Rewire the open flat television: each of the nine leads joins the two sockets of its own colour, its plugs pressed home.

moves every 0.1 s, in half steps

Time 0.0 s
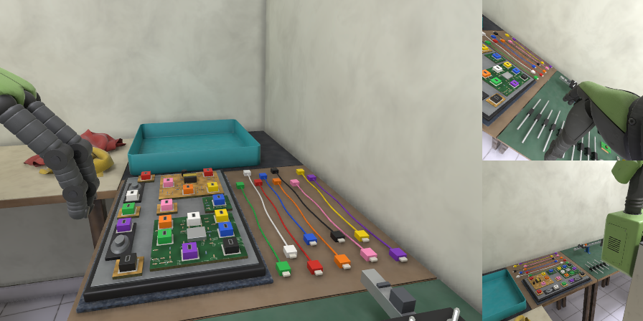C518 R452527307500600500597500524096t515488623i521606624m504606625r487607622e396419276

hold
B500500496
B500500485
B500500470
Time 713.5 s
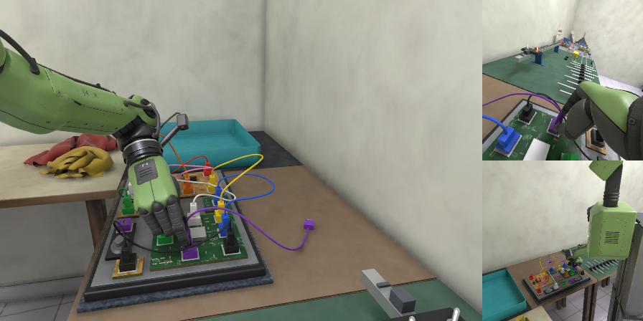C518 R475571365532595502519496402006t517531624i516558624m507545563r490543556e428499328

R508520491
Rt504541480i508465481
hold
R503508494
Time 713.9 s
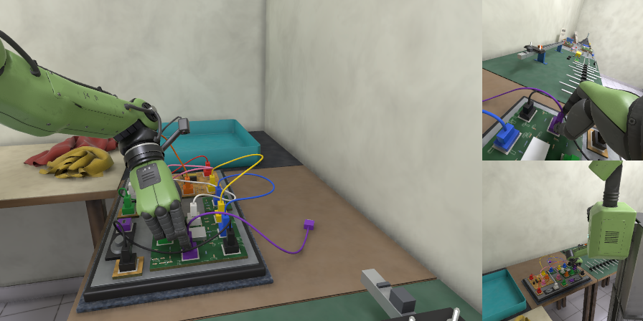C518 R475573365530595503522496402006t516531624i516559625m507545563r490543556e428499328

hold
Ri507464480
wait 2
R503504496
R500502500500500500500
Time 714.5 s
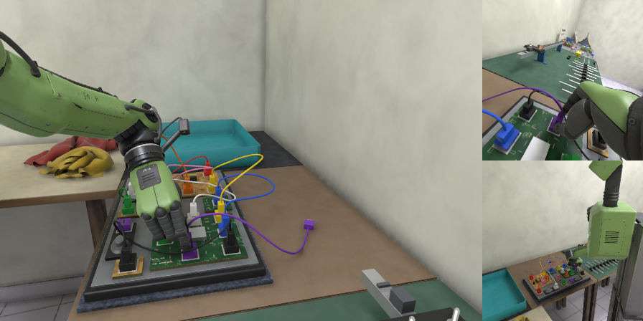C518 R475573365529596503521496402006t516531624i516559625m507544563r490543556e428500328

Rt503531487i505473487m500500502r500499502
Rt500511496i501492496m500499507r500499505
Rt499496500i499506500r500497507
Rt498494500i499508500m499500508r500498508
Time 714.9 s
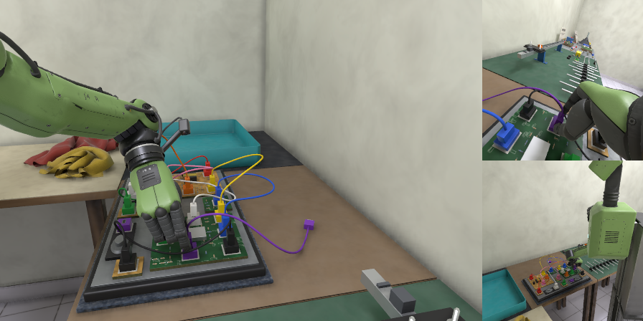C518 R475574365529596503521496402009t516529624i516563625m507543569r490541562e428500328

Ri499508501m499500505
Rt499496500
Rt500499500i500501500m500500502
R500496500
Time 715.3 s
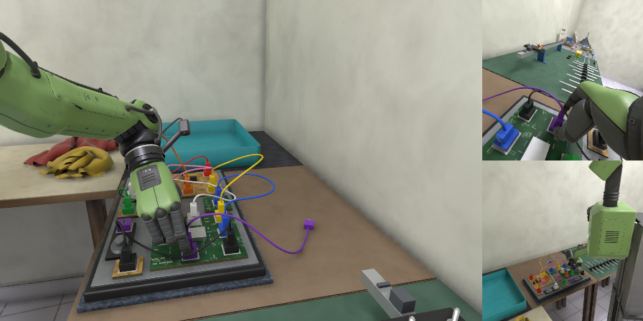C518 R475574365529596503521496402016t515525624i515568625m506543574r490540566e428500328

R501484504503496496500t500501500i500499500
R505474507505494493500t500504500i500497500
R503474505505496493500t500505500i500496500
R500480500t500508500i500492500
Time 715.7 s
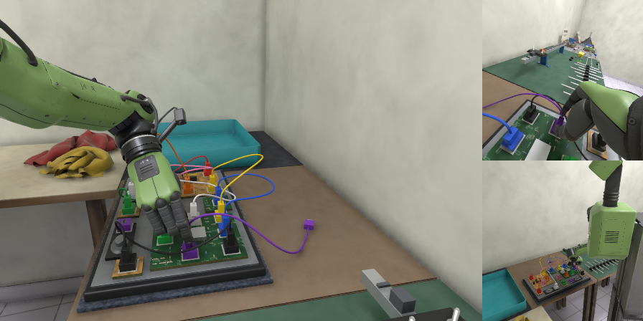C518 R476569366533594506524498403010t515529624i515565625m506543574r490540566e429497325

R500488500500500498500t500503499i500496499
Rt502515495i503484495m500500498r500500498
Rt500503500i500496500m500500501r500500501
R500502498t500499502i500501502m500500501r500500501
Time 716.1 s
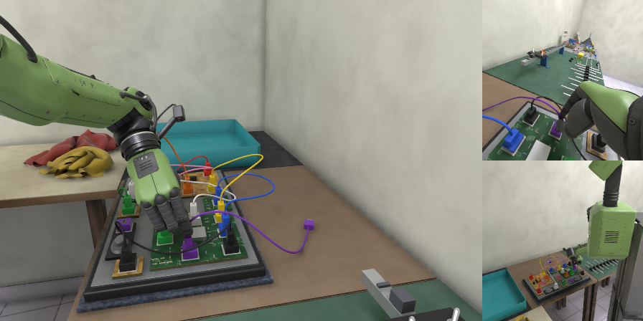C518 R476568366534594506524498403000t516538623i516556624m506543574r490540566e430496325

R500504498t499497502i499502502m500500501
R500506498i500499500
R498508500t502517494i503482493m500500498r500500498
R498508500500500502500t502521492i504479491m500500497r500500497
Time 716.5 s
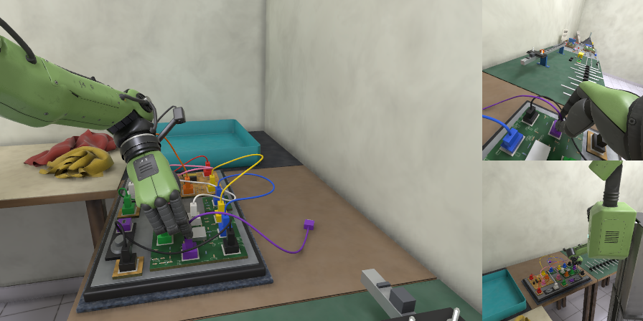C518 R476569365533594506524498403000t516537624i517555625m506544573r490540565e430496325

R501510496m500500497
R501514494t502521492i504480491m500500497r500500497
R500514498m500500497r500500497
R500512500t502520492i504482492m500500497
